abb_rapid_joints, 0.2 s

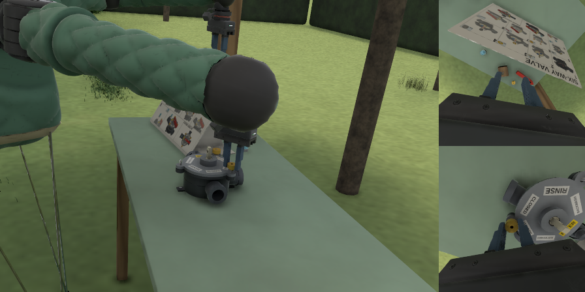R joints 86 78 -104 129 -102 77 -150, 551 -405 110, 1 0 -100, -39 92 0, 25. L joints 95 29 -87 94 95 -95 65, 810 32 343, 0 0 -100, 0 100 0, 43. Torso joints 730. Base. Camera -204 -1248 596, 60 72 -36, 79 -61 9
T_ROB_R: MoveAbsJ [86.5,78.2,-103.7,129.3,-102.4,76.8,-150.0], vmax, fine, tool0;
T_ROB_R: g_MoveTo 25.5;
T_ROB_L: MoveAbsJ [95.3,29.0,-86.7,94.1,94.7,-95.1,65.4], vmax, fine, tool0;
T_ROB_L: g_MoveTo 43.3;
Set_torso [729.6];
Set_base [0.0,0.0,0.0];

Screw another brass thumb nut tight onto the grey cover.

T_ROB_R: MoveAbsJ [89.6,77.9,-107.2,129.3,-102.3,76.0,-149.7], vmax, fine, tool0;
T_ROB_R: g_MoveTo 0.3;
T_ROB_L: MoveAbsJ [95.8,29.0,-86.8,94.1,95.1,-95.2,65.3], vmax, fine, tool0;
Set_torso [725.0];
